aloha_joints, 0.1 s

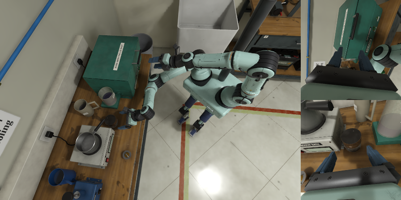R joints 29 95 102 83 10 -101 69, 611 -219 73, 62 -52 -59, -65 -76 0, 94. L joints -67 22 -6 111 85 -5 4, 265 -290 291, 41 -79 -46, -36 32 -87, 50. Torso joints 327. Camera 619 170 993, -24 -37 -90, -77 64 -6
[-1.161, 0.376, -0.096, 1.942, 1.487, -0.090, 0.063, 0.53, 0.504, 1.663, 1.788, 1.454, 0.172, -1.770, 1.205, 1.00, 0.327]

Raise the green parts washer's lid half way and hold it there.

[-1.175, 0.601, -0.030, 1.730, 1.700, -0.190, -0.128, 0.53, 0.505, 1.665, 1.787, 1.455, 0.172, -1.770, 1.205, 1.00, 0.327]
